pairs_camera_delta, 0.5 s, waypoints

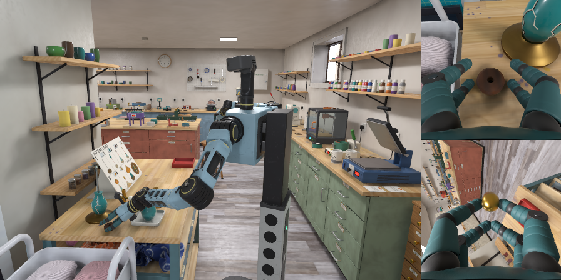R 49 -136 2016, -30 40 87, 12 92 -38, 19, tips 19 -18 131, 19 17 130, -19 6 127, -19 -6 127. L -441 359 1197, -81 54 24, 15 -21 97, 55, tips 19 36 131, 19 -35 131, -19 -35 131, -19 36 131. Base. Camera 1441, 1 -98 -21

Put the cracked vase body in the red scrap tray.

R: position x=+1 y=+0 z=+0 grip=-15 thumb thumb_x=-1 thumb_y=+14 thumb_z=-5 index index_x=+1 index_y=-24 index_z=-11 middle middle_x=+0 middle_y=-10 middle_z=-5 ring ring_x=+0 ring_y=+11 ring_z=-5 | L: position x=+20 y=-45 z=+21 rotation rx=+0.0 ry=+0.0 rz=+0.1 grip=+33 thumb thumb_x=+0 thumb_y=+17 thumb_z=+0 index index_x=+0 index_y=-17 index_z=+0 middle middle_x=+0 middle_y=-17 middle_z=+0 ring ring_x=+0 ring_y=+17 ring_z=+0 | base forward=+0 left=+0 turn_left=+0.0
